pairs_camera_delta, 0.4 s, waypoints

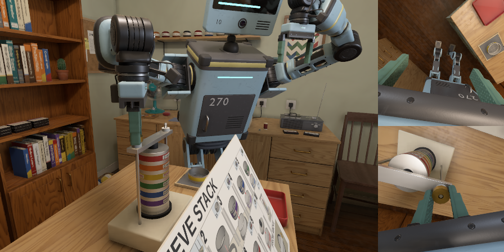R -116 23 501, -2 97 26, 13 26 -96, 28. L 390 -245 846, -2 97 25, -95 6 -29, 110. Base. Camera 421, 2 -97 -25

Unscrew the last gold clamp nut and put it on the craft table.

R: position x=-1 y=+0 z=-1 rotation rx=+0.7 ry=-48.8 rz=-13.0 grip=-11 | L: position x=+0 y=+0 z=+0
